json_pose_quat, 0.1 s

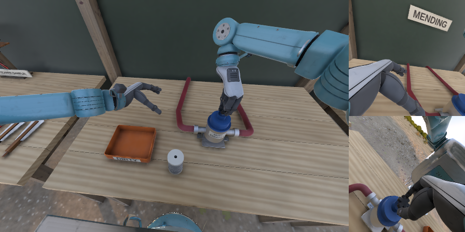R 484 -132 200, -1 0 -100, -99 -17 1, 18, tips 14 23 125, 15 68 126, 7 44 68. L 508 109 192, 16 -80 -57, -98 -20 0, 96, tips 15 12 123, 21 -106 124, 4 -106 125. Base. Camera 152 9 523, 65 7 -76, 11 -99 0
{"right": {"position": [0.484, -0.132, 0.200], "rotation": [0.002, 0.764, -0.646, -0.003], "gripper": 0.018, "thumb": [0.014, 0.023, 0.125], "index": [0.015, 0.068, 0.126], "middle": [0.007, 0.044, 0.068]}, "left": {"position": [0.508, 0.109, 0.192], "rotation": [0.292, 0.685, -0.563, 0.359], "gripper": 0.096, "thumb": [0.015, 0.012, 0.123], "index": [0.021, -0.106, 0.124], "middle": [0.004, -0.106, 0.125]}, "base": [0.000, 0.000, 0.000]}

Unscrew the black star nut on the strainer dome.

{"right": {"position": [0.485, -0.132, 0.199], "rotation": [0.002, 0.758, -0.652, -0.003], "gripper": 0.019, "thumb": [0.014, 0.022, 0.125], "index": [0.015, 0.069, 0.126]}}
